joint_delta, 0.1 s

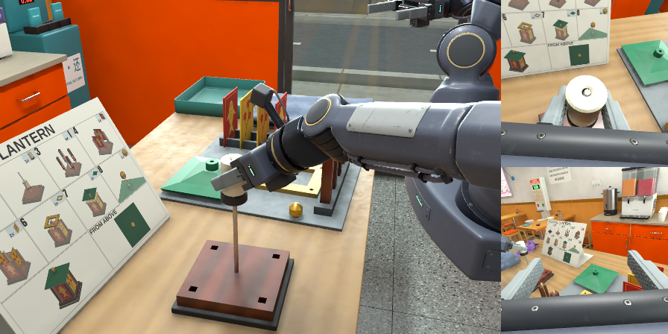R joints 19 -25 -69 131 50 89 44, 208 -364 399, 90 42 -7, 42 -91 -2, 110. L joints 65 55 73 126 54 -29 55, 507 164 222, 71 -42 -57, -51 -86 0, 39. Torso joints 590. Base. Camera 396 840 582, 10 -89 -45, -99 -11 -1

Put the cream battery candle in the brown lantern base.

L506579463496408479508489
